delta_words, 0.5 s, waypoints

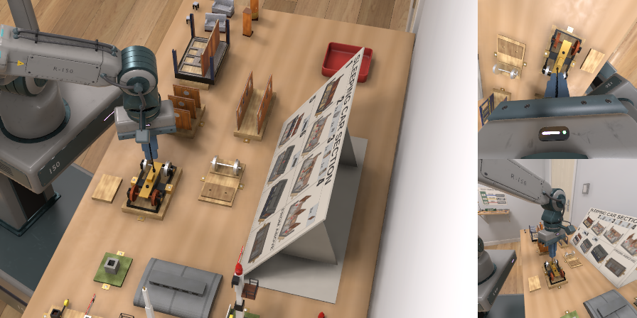R -191 1083 913, 0 100 0, -98 0 -18, 2. Camera 1190, -1 77 64, 100 1 0

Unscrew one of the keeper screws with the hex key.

R up 11 cw 29 close 2
